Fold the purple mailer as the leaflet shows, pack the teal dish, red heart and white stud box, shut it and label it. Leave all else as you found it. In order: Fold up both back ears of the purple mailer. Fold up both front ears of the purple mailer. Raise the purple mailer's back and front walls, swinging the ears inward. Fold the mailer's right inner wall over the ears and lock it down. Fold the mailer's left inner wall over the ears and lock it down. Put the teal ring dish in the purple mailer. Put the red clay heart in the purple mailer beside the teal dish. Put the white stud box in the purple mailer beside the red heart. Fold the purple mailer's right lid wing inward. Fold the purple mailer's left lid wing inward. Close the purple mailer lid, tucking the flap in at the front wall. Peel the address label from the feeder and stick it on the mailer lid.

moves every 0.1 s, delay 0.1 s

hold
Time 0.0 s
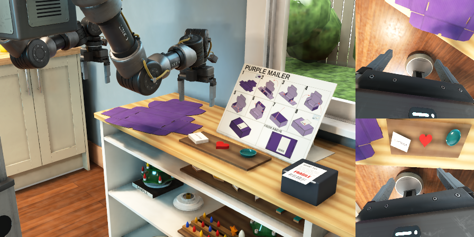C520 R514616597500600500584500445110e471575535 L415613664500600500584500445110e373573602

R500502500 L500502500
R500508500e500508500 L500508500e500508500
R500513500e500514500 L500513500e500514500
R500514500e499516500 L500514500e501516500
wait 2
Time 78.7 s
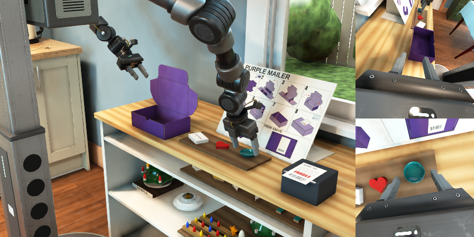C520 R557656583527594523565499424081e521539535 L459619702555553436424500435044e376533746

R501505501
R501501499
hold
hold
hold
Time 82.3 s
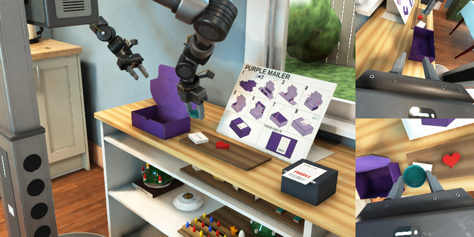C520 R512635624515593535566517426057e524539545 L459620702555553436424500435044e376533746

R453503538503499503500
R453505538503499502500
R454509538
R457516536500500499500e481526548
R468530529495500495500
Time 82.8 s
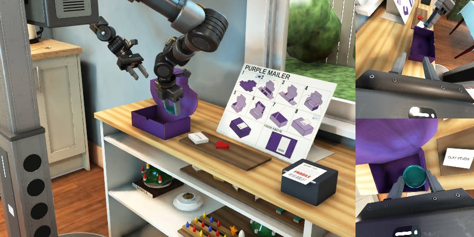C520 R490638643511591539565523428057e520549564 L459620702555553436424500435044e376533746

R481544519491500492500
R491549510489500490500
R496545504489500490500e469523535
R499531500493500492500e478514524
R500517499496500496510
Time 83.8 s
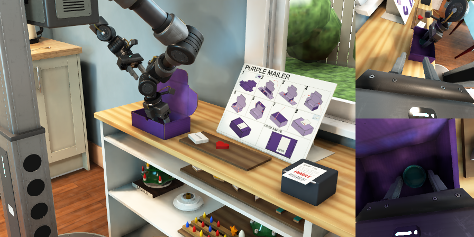C520 R483661650525594523567500426067e504564589 L459620702555553436424500435044e376533746

R502456497510500509500e530478471
R508446491512500511500e537470459
R515450484511500510503e535468452
R527463475e529470451
R538476468502500502504e523472454
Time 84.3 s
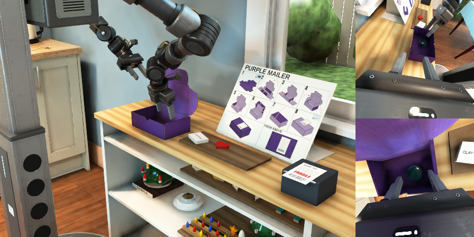C520 R485643647514592536566518427067e516555575 L459619702555553436424500435044e376533746

R544489463498500499500e517476459
R548497460496501497506e513478462
R547504459495501496500e508482466
R547508459495501495500e505485468
R546511460495500495500
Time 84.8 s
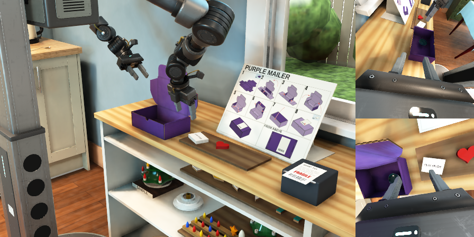C520 R508638627516593533566515426073e524543555 L459619702555553436424500435044e376533746

R546512459495500495504
R545513460495501495500
R544514461495501495500e499492480
R537513466496501496500e500493486
R529510474497500497500
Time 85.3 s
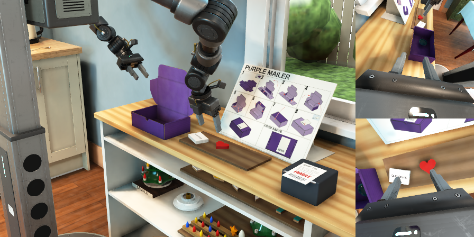C520 R529644607524594525566503425077e523538541 L459619702555553436424500435044e376533746

R516505485498500498500
hold
R500500500
hold
hold
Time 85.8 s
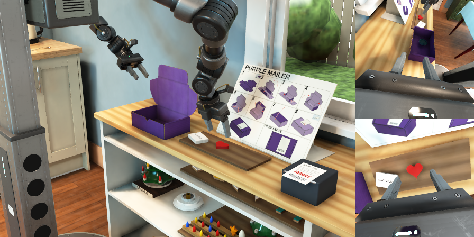C520 R535646601526594523566500425077e523537539 L459619702555553436424500435044e376533746

hold
R503514504
R506527508
R507531509
R507524507
R504516504
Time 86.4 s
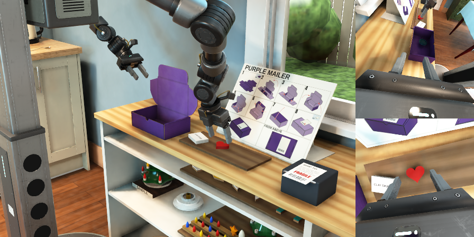C520 R536654604526594523566500425077e522542544 L459619702555553436424500435044e376533746

R503510502
R501505501
hold
hold
R500500500500500500473
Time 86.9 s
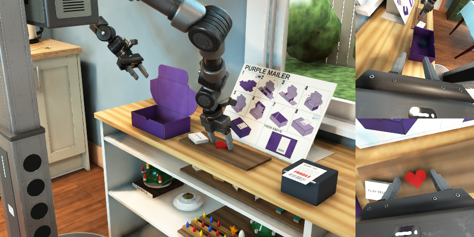C520 R538659605526594523566500425077e521546547 L459619702555553436424500435044e376533746

hold
hold
hold
hold
hold
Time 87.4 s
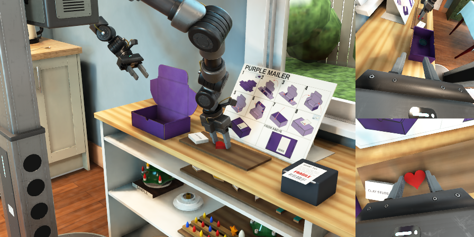C520 R538659605526594523566500425054e521546547 L459619702555553436424500435044e376533746

R500498500
R500494500500500500495
R499486500
R493470503e508481492
R488457505e510475490
R490466505
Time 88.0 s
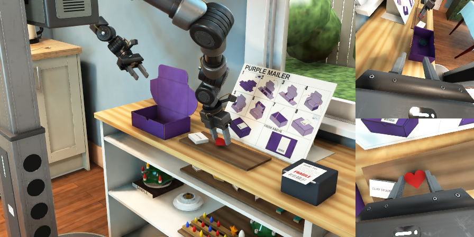C520 R537654605526594523566500424053e522542544 L459620702555553436424500435044e376533746

R495484502
hold
hold
hold
hold
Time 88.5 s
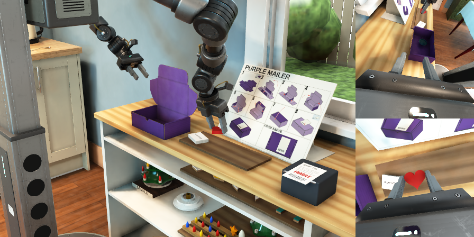C520 R534645607526594523566500425053e524538542 L459620702555553436424500435044e376533746

R483490515502500502500
R467482529503500503500
R456479539504500504500e502503521
R454483539504499504500e501505526
R453487539504499504500e500508529
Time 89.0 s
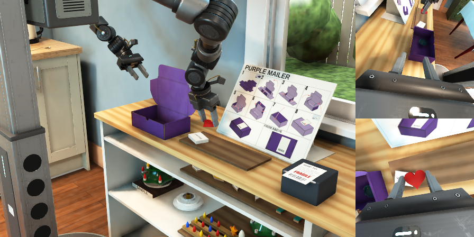C520 R525640615523594526565505425053e524538546 L459619702555554436424500435044e376533746

R453490539505499504500e497512531
R452493539505500504500e495515534
R452496539505500505500e492516536
R451498538504499505500
R451500538504499504500
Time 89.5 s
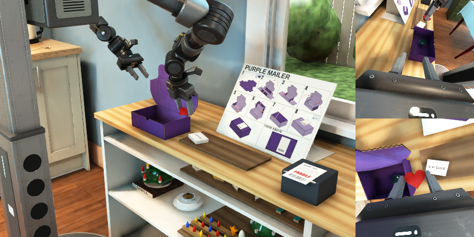C520 R502635635516593533565515426053e523544562 L459619702555553436424500435044e376533746

R451502538504499503500
R452504538503500503500e480520542
R454509537502500502500e476520545
R457516535500499500500e471521546
R467531528496499496500e465523545
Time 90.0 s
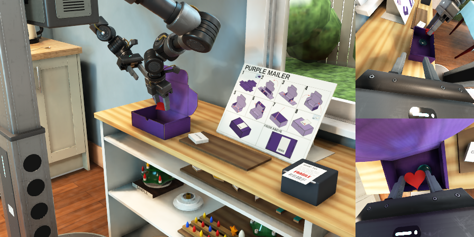C520 R480637654511592539565523427053e515554582 L459619702555553436424500435044e376533746

R480543519491500491500e459523544
R491549509489500489500e458522538
R496545504490500490500e461519531
R499532500493500493500
R500517500496500496510
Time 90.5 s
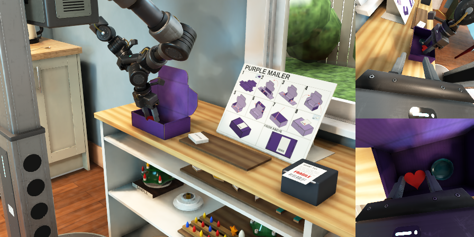C520 R471657663522594526567505426053e497564602 L459620703555553436424500435044e376533746

hold
hold
R500500499
R500496499501500501500
R500478499505500505500
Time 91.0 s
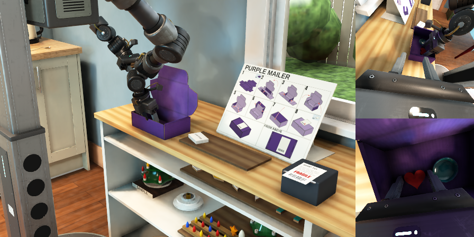C520 R471661663526594523567500426063e494566604 L459619702555553436424500435044e376533746

R502457497510500509500e536483475
R509448490512501511500e544477464
R517450482510503510508e543477457
R528464472505506506500e535480457
R538478465501508502515e529481460
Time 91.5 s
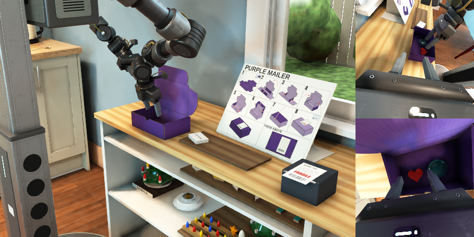C520 R473643660515592535565518426063e508559591 L459619702555553436424500435044e376533746

R545488460497510499500e523483464
R547493458495511497508e519484467
R547498458494511496500e515486471
R547502457493511495507e512488473
R545509457493511495500e508492474
